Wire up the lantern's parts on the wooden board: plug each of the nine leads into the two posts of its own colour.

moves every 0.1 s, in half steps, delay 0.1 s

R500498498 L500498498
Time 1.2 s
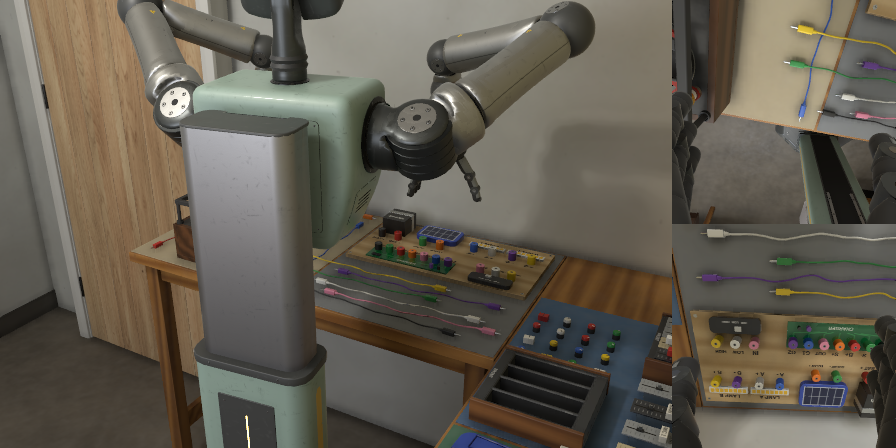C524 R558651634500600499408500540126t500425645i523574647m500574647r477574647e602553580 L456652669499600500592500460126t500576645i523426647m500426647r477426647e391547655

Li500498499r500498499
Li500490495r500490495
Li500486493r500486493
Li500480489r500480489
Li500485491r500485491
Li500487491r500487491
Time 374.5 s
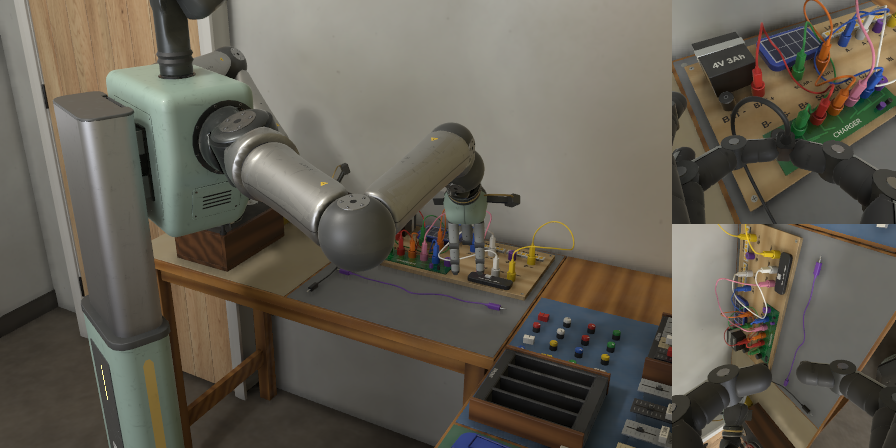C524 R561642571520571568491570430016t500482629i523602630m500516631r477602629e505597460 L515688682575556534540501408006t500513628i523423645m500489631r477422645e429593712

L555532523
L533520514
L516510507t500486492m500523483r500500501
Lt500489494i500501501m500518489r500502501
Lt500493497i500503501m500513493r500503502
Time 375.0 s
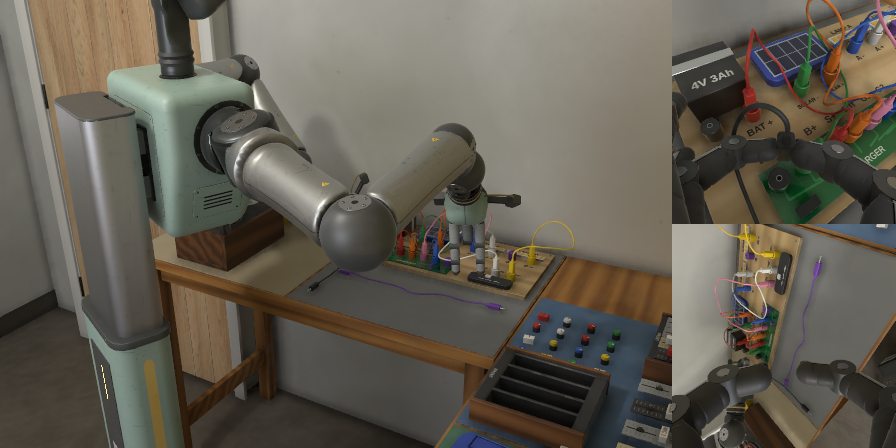C524 R561642571520571568491570430016t500482629i523602630m500516631r477602629e505597460 L525693685576556533539501408006t500513628i523423645m500489631r477422645e434596710

Li500501500r500502501
L496500501500500498500t500492496m500514492r500499500
L489512498501500496500t500491495i500498499m500516490
L479524494503500495500r500499499
L480526493503500495500
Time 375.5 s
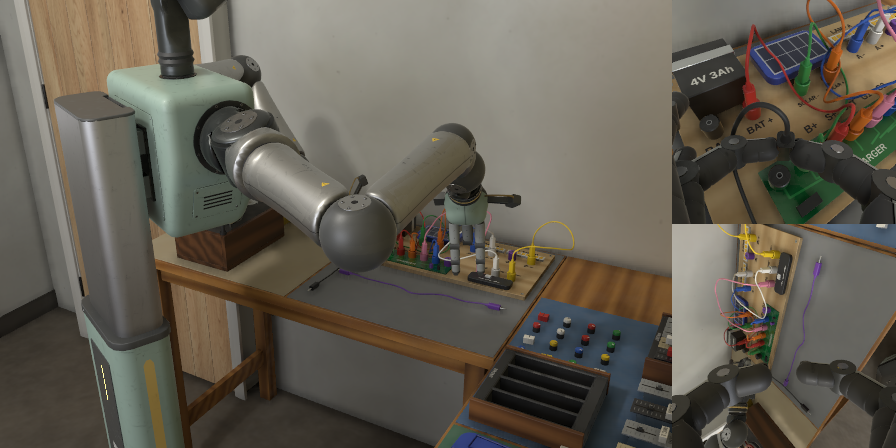C524 R561642571520571568491570430016t500482629i523602630m500516631r477602629e505597460 L523696685577554534539501408006t500513629i523423645m500489631r477423646e436598709

L489522498
L496520499
L498518500
L498510500
L496504499t500490494m500518489
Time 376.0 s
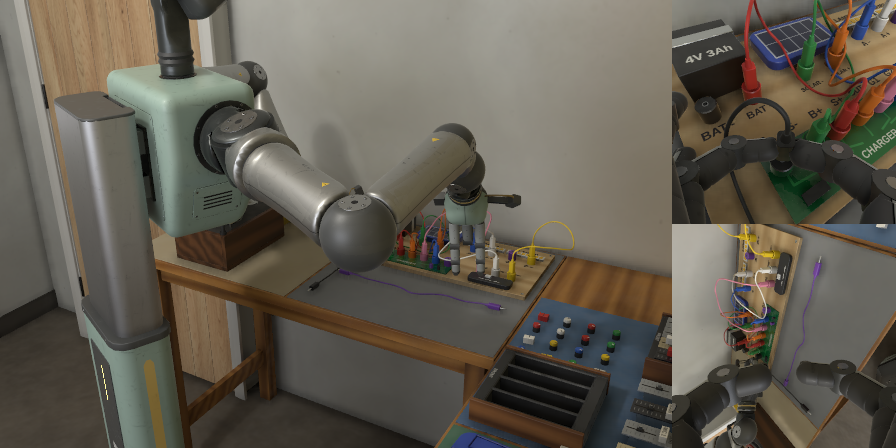C524 R561642571520571568491570430016t500482629i523602630m500516631r477602629e505597460 L522701685578553535540502408006t500513629i523423645m500489631r477423645e439600707

Lt500488492i500499500m500521486r500499500
Lt500486491m500524483
Lt500483489m500527479
L498508500t500481487m500530476
L496514501t500481486m500531474
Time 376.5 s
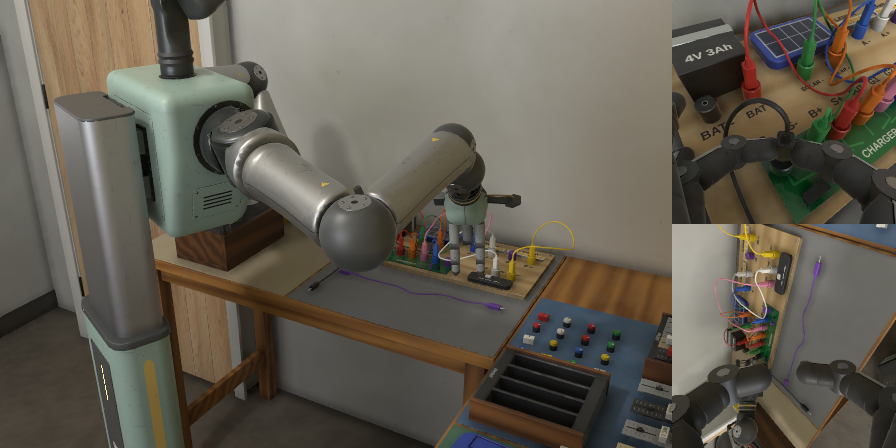C524 R561642571520571568491570430016t500482629i523602630m500516631r477602629e505597460 L522701685578552535540502408006t500513629i523422645m500489631r477422645e439601707

L496514499
hold
hold
L498502500t500488492m500521486
L498500502t500498499m500505498
L498498502t500501500m500500501
